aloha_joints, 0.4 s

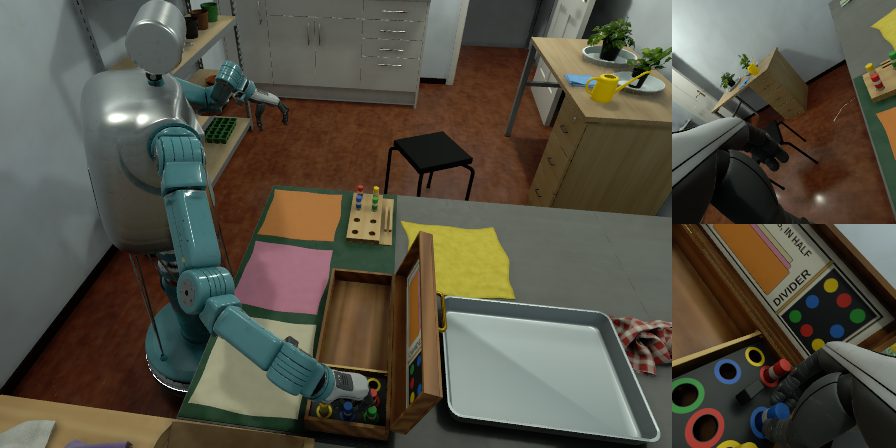R joints -5 48 69 60 58 -76 -50, 238 -767 71, 0 -1 -100, 95 -32 0, 13, tips 14 31 124, 21 59 125, 4 59 125. L joints 50 38 -38 144 32 -113 58, 426 173 227, 9 0 -100, -100 4 -9, 70, tips 15 -4 125, 21 -89 126, 4 -89 125. Torso joints 272. Base. Camera 32 -1121 927, 34 68 -66, 90 -44 0
[0.878, 0.655, -0.669, 2.512, 0.554, -1.980, 1.005, 0.73, 0.015, -0.004, 0.125, 0.021, -0.089, 0.126, 0.004, -0.089, 0.125, -0.091, 0.846, 1.196, 1.042, 1.015, -1.323, -0.880, 0.14, 0.014, 0.031, 0.124, 0.021, 0.059, 0.125, 0.004, 0.059, 0.125, 0.272, 0.000, 0.000, 0.000]

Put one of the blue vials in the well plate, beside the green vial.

[0.878, 0.655, -0.668, 2.511, 0.554, -1.979, 1.005, 0.73, 0.015, -0.004, 0.125, 0.021, -0.089, 0.125, 0.004, -0.090, 0.126, -0.091, 0.845, 1.196, 1.042, 1.015, -1.322, -0.881, 0.27, 0.014, 0.024, 0.124, 0.021, 0.069, 0.125, 0.004, 0.068, 0.125, 0.272, 0.000, 0.000, 0.000]
